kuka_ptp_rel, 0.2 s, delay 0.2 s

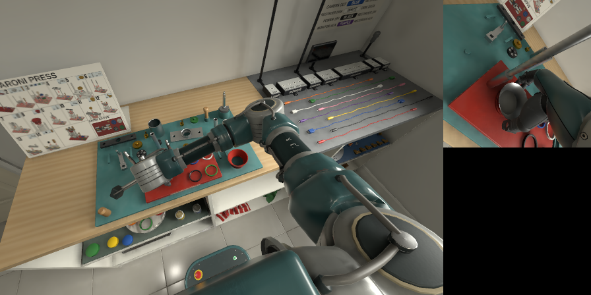R joints 69 17 -100 109 29 -88 86, 461 73 58, 1 -15 -99, 98 17 -1, 79, tips 16 1 124, 24 95 125, 6 94 125, -10 43 56, -22 41 51. Torso joints 730. Base. Camera 121 -27 640, 53 -20 -83, -36 -93 0

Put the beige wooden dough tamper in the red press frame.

GRIP(87.5)
SET_ring({ring_x 0.1, ring_y -1.5, ring_z 2.4})
SET_little({little_x -0.2, little_y 0.8, little_z -0.8})
